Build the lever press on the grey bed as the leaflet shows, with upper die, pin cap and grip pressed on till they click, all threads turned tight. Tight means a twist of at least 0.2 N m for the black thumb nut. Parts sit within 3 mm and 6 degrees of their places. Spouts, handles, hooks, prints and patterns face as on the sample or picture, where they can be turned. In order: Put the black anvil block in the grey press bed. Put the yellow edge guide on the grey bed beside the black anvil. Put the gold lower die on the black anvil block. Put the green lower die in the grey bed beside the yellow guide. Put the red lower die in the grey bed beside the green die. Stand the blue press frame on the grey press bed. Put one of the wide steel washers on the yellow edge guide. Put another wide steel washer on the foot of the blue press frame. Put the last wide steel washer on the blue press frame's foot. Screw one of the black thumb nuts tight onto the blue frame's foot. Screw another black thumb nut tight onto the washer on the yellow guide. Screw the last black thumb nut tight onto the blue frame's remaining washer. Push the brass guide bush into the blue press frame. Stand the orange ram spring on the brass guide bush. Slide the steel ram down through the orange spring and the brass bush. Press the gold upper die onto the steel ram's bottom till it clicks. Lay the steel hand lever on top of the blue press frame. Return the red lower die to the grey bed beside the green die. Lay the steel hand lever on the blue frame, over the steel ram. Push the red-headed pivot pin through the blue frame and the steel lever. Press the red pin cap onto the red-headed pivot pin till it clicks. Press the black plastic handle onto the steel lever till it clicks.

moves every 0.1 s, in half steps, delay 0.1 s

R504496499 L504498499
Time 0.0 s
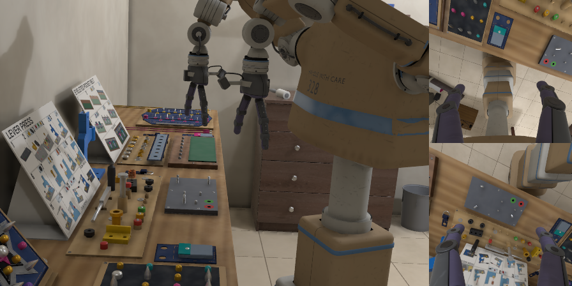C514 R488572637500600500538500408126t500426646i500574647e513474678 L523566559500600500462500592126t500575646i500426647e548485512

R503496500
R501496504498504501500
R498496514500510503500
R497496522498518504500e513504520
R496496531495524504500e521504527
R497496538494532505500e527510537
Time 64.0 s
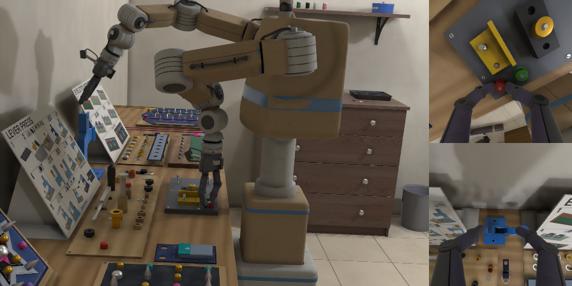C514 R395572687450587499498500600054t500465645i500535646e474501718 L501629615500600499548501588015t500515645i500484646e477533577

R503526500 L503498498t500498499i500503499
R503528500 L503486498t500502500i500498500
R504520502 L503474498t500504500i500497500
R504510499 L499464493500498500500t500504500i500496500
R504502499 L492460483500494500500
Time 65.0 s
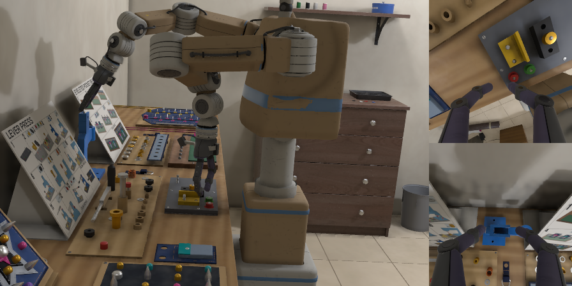C514 R395579688450587499498500600054t500465645i500535646e474505719 L497616606501600499540501592027t500522646i500478647e475522566

L491480479500496500500t500501500
L498490491
L500494497
hold
hold
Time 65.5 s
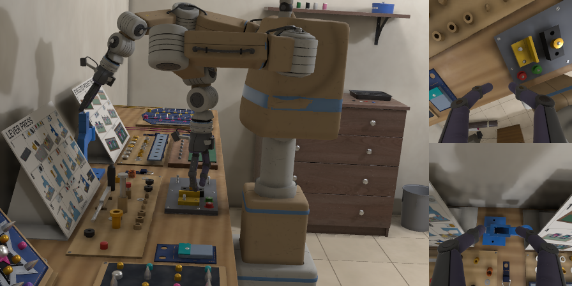C514 R395579688450587499498500600054t500465645i500535646e474505719 L494612601501600499536500593028t500523646i500478647e475518559

hold
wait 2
R504518499
R506542501
R506562501
R504562499
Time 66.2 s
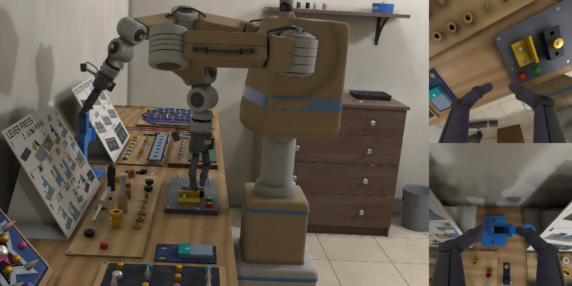C514 R395586688450587499498500600054t500465645i500535646e473509719 L494612601501600499536500593028t500523646i500478647e475518559

R504550499
R504532499
R504514499
R504502499
hold
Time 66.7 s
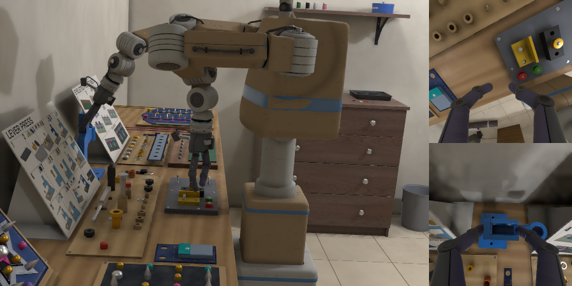C514 R395595688450587499498500600054t500465645i500535646e472514718 L494612601501600499536500593028t500523646i500478647e475518559

hold
Rt500511500i500488500
hold
Rt500511500i500488500
Rt500507498i500488497
Rt500522491i500467485
Rt500535482i500450469
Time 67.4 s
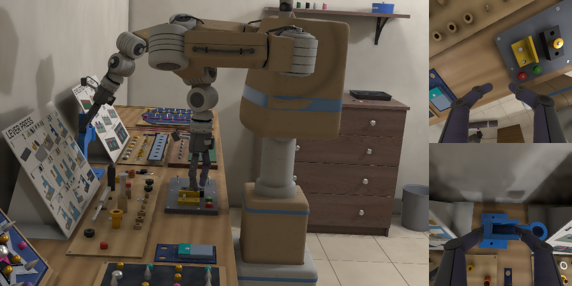C514 R395595687450587499498500600036t500473646i500526646e472514718 L494612601501600499536500593028t500523646i500478647e475518559

Rt500538480i500448466
Rt500539479i500447465
R503490500
R503482500t500538480
R503472500
R503460500
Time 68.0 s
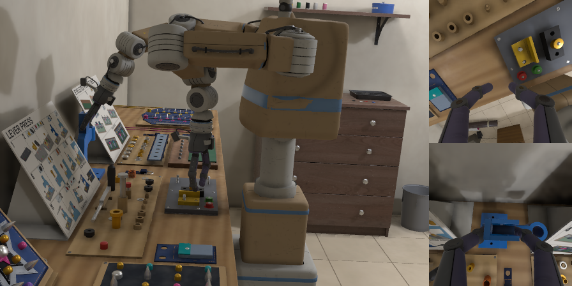C514 R395594688451587499498500600034t500475645i500526646e472514718 L494612601501600499536500593028t500523646i500478647e475518559

R511440504500508503500
R526414510498520501500
R543408522498534501500
R558414531498546504500
R570434531498554501500
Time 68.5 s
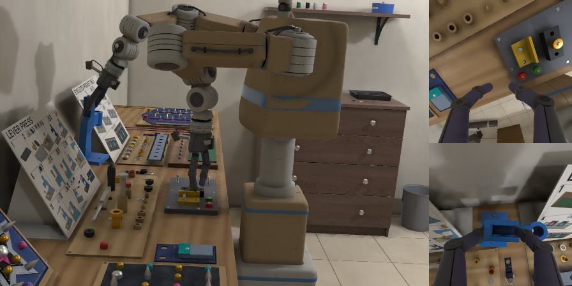C514 R402579692450586509519501598034t500475645i500526646e474504722 L494612601501600499536500593028t500523646i500478647e475518559

R574440529497558502500e507456487
R575452520497558502500e508450471
R574458513498558504500e509450463
R576462509498560501500e508452453
R574468503497558500500e512452447
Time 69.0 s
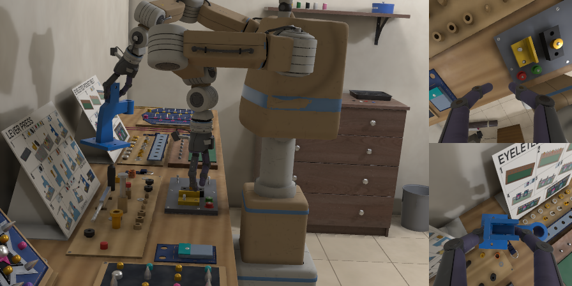C514 R420569698458586530564504577034t500475645i500526646e477492718 L494612601501600499536500593028t500523646i500478647e475518559

R573470499497560500500e516450439
R572472494498560501500e519456437
R571472490498560501500e519462437
R569476487497560500500e518472442
R566478484497560500500e515478445
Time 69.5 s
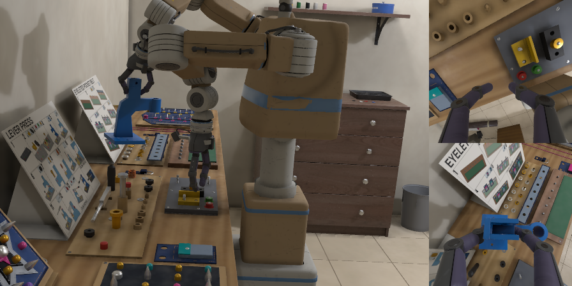C514 R437565697478587544593506535034t500475645i500526646e481482704 L494612601501600499536501593028t500523646i500478647e475518559

R564480480497560500500e515486448
R563482476497560500500e513490452
R560484473497558500500e511496456
R559484471499558498500e509498457
R558486470498558497500e507502461
